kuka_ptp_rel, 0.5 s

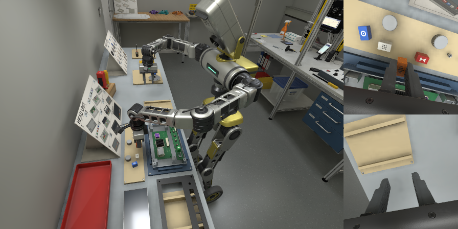R joints 81 68 -76 118 -90 97 -30, 380 -289 1033, 0 0 -100, 98 -19 0, 40. L joints 85 20 -99 64 90 -78 -142, 550 118 927, 1 0 -100, -13 -99 0, 15. Torso joints 468. Base. Camera 653 736 1645, -31 -70 -64, -93 37 5

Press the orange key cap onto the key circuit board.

R: PTP_REL {A1 -0.02, A2 0.01, A3 -0.01, A4 0.06, A5 -0.03, A6 -0.02, A7 0.05}
L: PTP_REL {A1 1.20, A2 5.96, A3 0.44, A4 12.58, A5 -1.63, A6 -1.06, A7 26.40}
L: GRIP(0.0)
